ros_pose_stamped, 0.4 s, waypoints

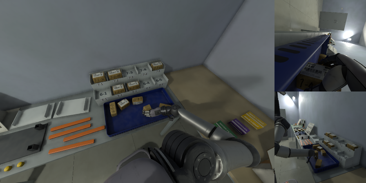R 344 -258 48, 72 12 -68, -2 99 15, 65, tips 13 0 105, 18 77 106, 3 78 106, -10 78 102. Base. Head -29 52. Camera 116 -39 685, 54 -30 -79, -49 -87 0
pose: {position: {x: 0.3439, y: -0.2583, z: 0.0479}, orientation: {x: 0.018, y: 0.916, z: 0.074, w: 0.393}}
gripper: {position: 0.0646}
thumb: {thumb_x: 0.0127, thumb_y: 0.0004, thumb_z: 0.1048}
index: {index_x: 0.0180, index_y: 0.0775, index_z: 0.1056}
middle: {middle_x: 0.0030, middle_y: 0.0777, middle_z: 0.1057}
ring: {ring_x: -0.0105, ring_y: 0.0780, ring_z: 0.1023}
base: {forward: 0.0000, left: 0.0000, turn_left: 0.000}
head: {pan: -0.507, tilt: 0.907}

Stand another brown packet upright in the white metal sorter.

pose: {position: {x: 0.3465, y: -0.2582, z: 0.0473}, orientation: {x: 0.019, y: 0.916, z: 0.073, w: 0.394}}
gripper: {position: 0.0560}
thumb: {thumb_x: 0.0127, thumb_y: 0.0074, thumb_z: 0.1048}
index: {index_x: 0.0180, index_y: 0.0705, index_z: 0.1056}
middle: {middle_x: 0.0030, middle_y: 0.0702, middle_z: 0.1057}
ring: {ring_x: -0.0105, ring_y: 0.0705, ring_z: 0.1023}
base: {forward: -0.0004, left: -0.0002, turn_left: 0.000}
head: {pan: -0.499, tilt: 0.899}
